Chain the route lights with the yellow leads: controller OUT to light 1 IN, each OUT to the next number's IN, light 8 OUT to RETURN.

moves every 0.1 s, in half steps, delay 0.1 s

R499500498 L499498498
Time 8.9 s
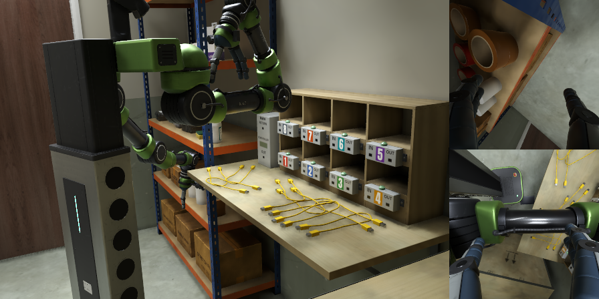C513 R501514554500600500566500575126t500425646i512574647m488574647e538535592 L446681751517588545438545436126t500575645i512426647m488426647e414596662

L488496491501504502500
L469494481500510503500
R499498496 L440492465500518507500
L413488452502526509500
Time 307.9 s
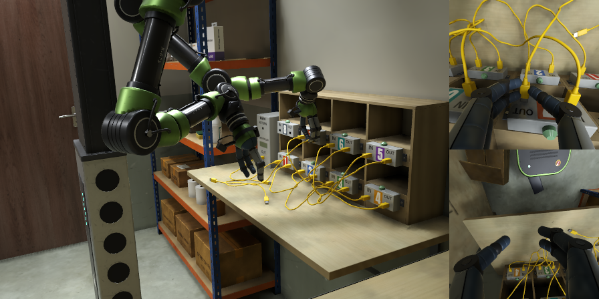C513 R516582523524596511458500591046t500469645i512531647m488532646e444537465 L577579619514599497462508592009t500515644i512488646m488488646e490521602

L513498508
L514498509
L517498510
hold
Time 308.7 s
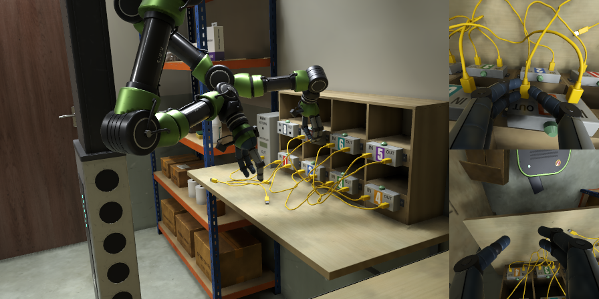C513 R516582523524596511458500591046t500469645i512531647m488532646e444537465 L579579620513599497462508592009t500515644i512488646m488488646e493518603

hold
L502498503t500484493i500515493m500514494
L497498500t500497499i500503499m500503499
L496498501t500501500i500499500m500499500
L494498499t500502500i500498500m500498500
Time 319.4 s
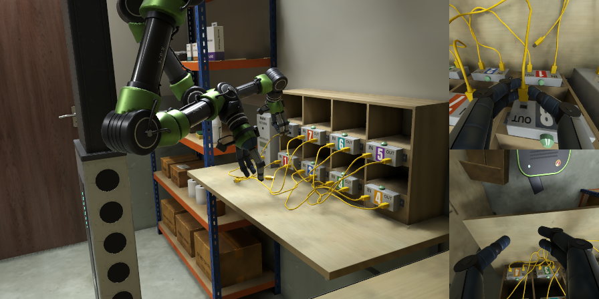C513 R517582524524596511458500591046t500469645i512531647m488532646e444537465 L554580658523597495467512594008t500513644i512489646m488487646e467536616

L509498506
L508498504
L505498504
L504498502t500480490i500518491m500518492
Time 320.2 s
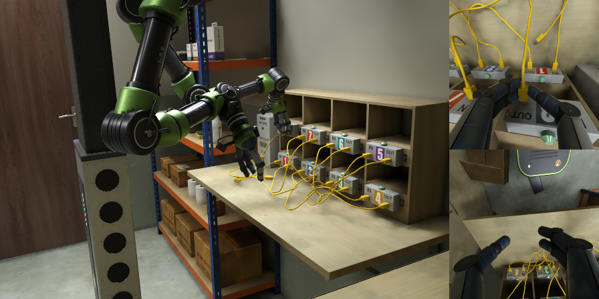C513 R516582524524596511458500591046t500469645i512531647m488532646e444537465 L557580660523597494469513594008t500512643i512489646m488487646e469535617

hold
L507498502
L511498504
L515496507
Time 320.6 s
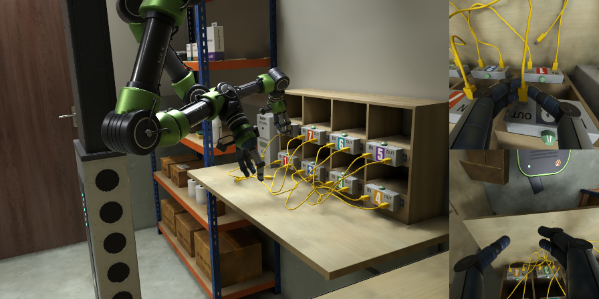C513 R516582524524596511458500591046t500469645i512531647m488532646e444537465 L557580660523597494469513594007t500512643i512489646m488487646e469535617

L513498508
L516496508
L519496509
L519496509
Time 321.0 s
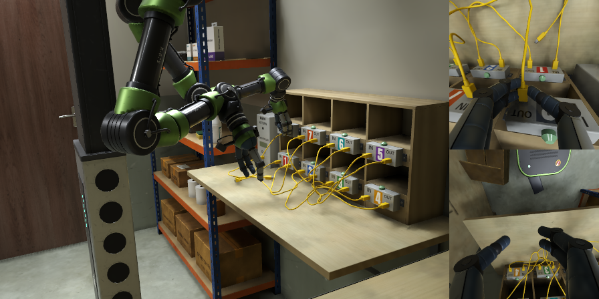C513 R516582523524596511458500591046t500469645i512531647m488532646e444537465 L558581660522597494469513594007t500512643i512489646m488487646e471534618

hold
hold
hold
hold
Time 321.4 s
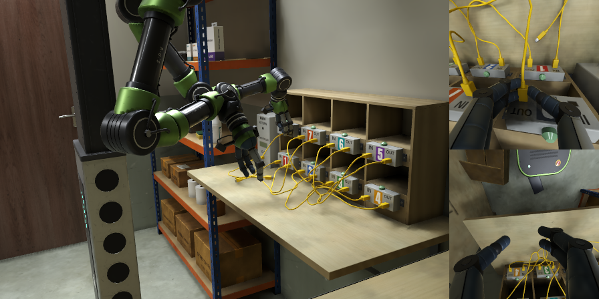C513 R516582523524596511458500591046t500469645i512531647m488532646e444537465 L559581661522597494469513594007t500512643i512489646m488487646e472533618

hold
hold
hold
hold
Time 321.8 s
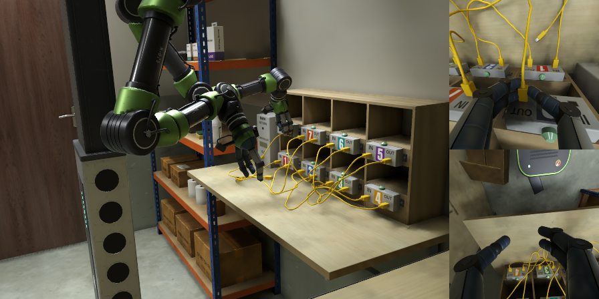C513 R516582523524596511458500591046t500469645i512531647m488532646e444537465 L559581661522597494469513594007t500512643i512489646m488487646e472533618

hold
L504496502t500476487i500521489m500522489
L497496500t500490495i500508495m500509495
L496496498t500510501i500490499m500492499
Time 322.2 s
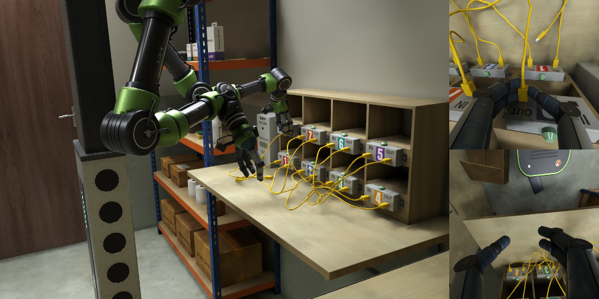C513 R516582523524596511458500591046t500469645i512531647m488532646e444537465 L559581661522597494469513594007t500512643i512489646m488487646e472533618

Lt500520502i500481500m500483500
Lt500521503i500479501m500482501
L491492494t500514502i500486501m500488501
L477480489502498499500t500504500i500495500
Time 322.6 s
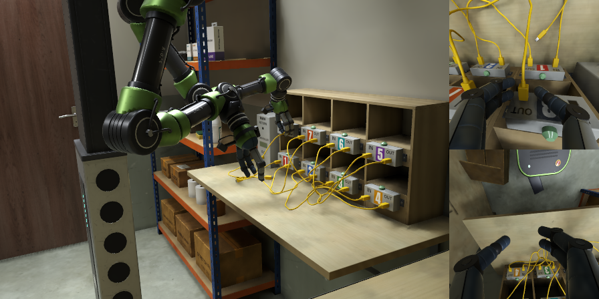C513 R517583524524596511458500591046t500469645i512531647m488532646e444537465 L559580661523597494469513594031t500524645i512477646m488476646e471534618

L465466479504494495500m500499500
L448462456504478485500t500499500
L439468433505458474500
L436488413503442460500
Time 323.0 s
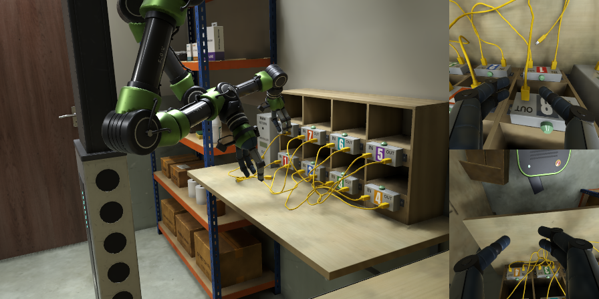C513 R517582524524596511458500591046t500469645i512531647m488532646e444537464 L556577659525597496467512594047t500532645i512469646m488469647e466537615

L440506402498432450500
L447522398486428448500
L453532396473426450500
L461538392460428462500
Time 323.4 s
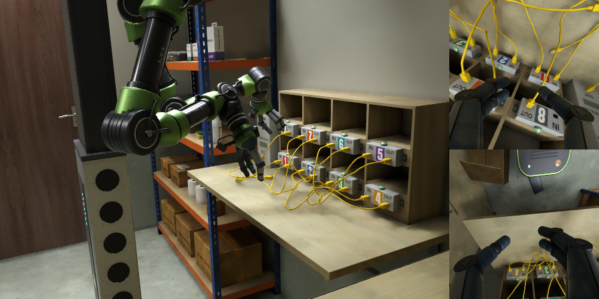C513 R516582524524596511458500591046t500469645i512531647m488532646e444537465 L545575642550586510439526575046t500532646i512469646m488469647e446545605

L468544389448430474500
L476546386440432482500
L479550384433434490500
L483550383430434492500
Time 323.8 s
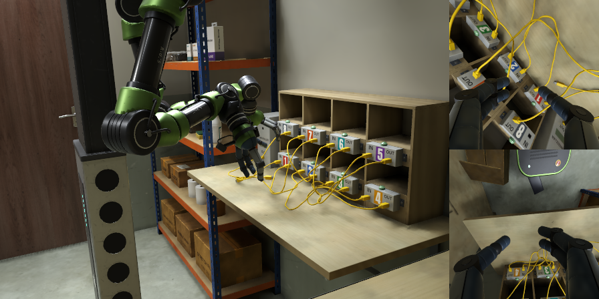C513 R516582524524596511458500591046t500469645i512531647m488532646e444537465 L539582624561579512423554533046t500532646i512469646m488469647e435547602

L486552383429436495500
L493554389431434501500
L502554394434434509500
L512554404439434522500
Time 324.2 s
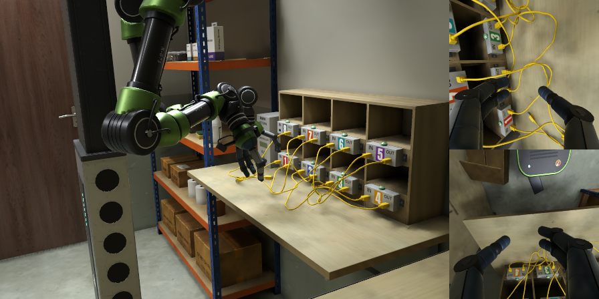C513 R517583524524596511458500591046t500469645i512531647m488532646e444537465 L536591604560580505422559479046t500532646i512469646m488469647e431548601

L522550415450436534500
L526540434467446549500
L523528451483458557500
L518516467492470553500
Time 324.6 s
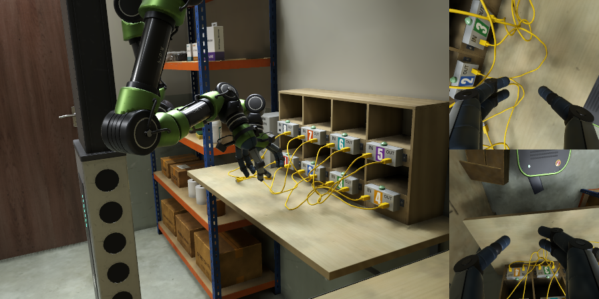C513 R516582524524596511458500591046t500469645i512531647m488532646e444537465 L538600589544590500431533436046t500532646i512469646m488469647e440547600

L513510478498480544500
L506506488499488526500
L501502494499494513500
hold
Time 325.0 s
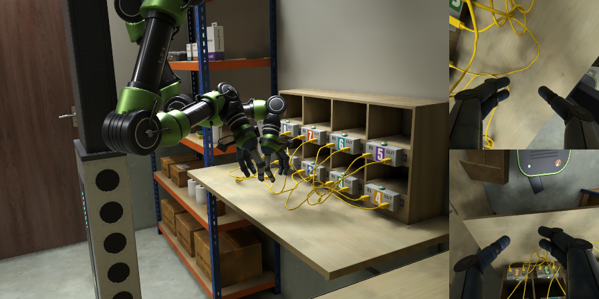C513 R517583524524596511458500591046t500469645i512531647m488532646e444537465 L541603584517599502435513425046t500532646i512469646m488469647e456542599

hold
hold
hold
B500506500
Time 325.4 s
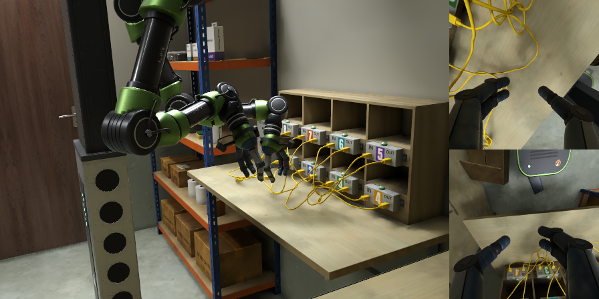C513 R516582524524596511458500591046t500469645i512531647m488532646e444537465 L540603584515599502436512424046t500532646i512469646m488469647e457542599

B500517500
B500530499
B500541499
B500551499
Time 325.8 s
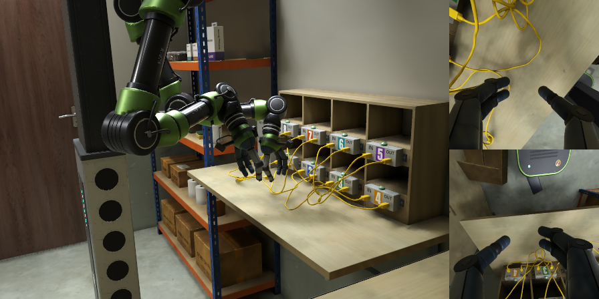C513 R515583527524596512458499591046t500469645i512531647m488532646e442537470 L539603588515599503436512424046t500532646i512469646m488469647e454542605

B500559499
B500564499
B500567499
B500568499
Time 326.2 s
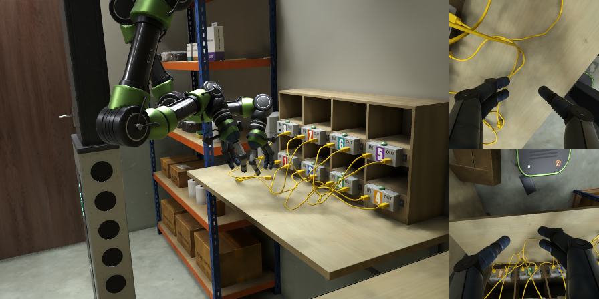C513 R506582547524596511458500591046t500469645i512531647m488532646e432537491 L530603607515599502435512425046t500532646i512469646m488469647e445542626

B500566499
B500562499
B500557499
B500549499
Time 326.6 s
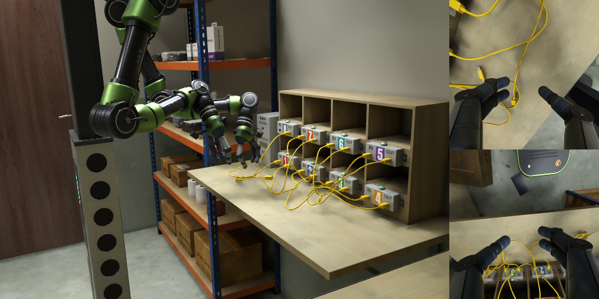C513 R493582574524596511459500591046t500469645i512531647m488532646e420537515 L517603634516599502435512425046t500532646i512469646m488469647e434542650

B500538500
B500526500
B499514500
hold
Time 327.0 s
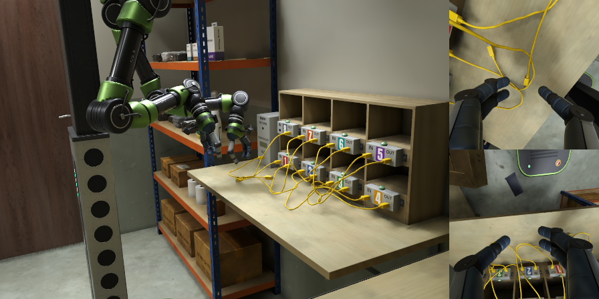C513 R486582590524596510459501591046t500469645i512531647m488532646e413537531 L510603650516599501435511425046t500532646i512469646m488469647e427542665

hold
hold
hold
hold
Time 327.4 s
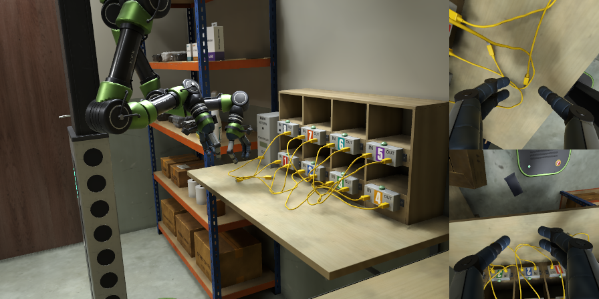C513 R485583589524596511459500591046t500469645i512531647m488532646e413537531 L510603649515599502435512425046t500532646i512469646m488469647e426542666

hold
hold
L497498500
hold
